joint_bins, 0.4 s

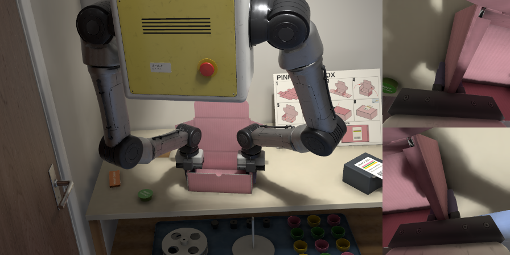R joints 12 20 -60 81 22 -71 49, 326 -110 32, 0 0 -100, 6 -100 0, 9. L joints -6 2 -24 82 -1 -76 28, 313 109 32, 1 1 -100, 6 -100 -1, 9. Torso joints 651. Base. Camera -1072 -281 1028, 85 23 -48, 22 -97 -7

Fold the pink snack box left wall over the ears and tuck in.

128 128 128 128 129 128 127 82 128 128 128 128 127 129 128 77 128 128 128 128
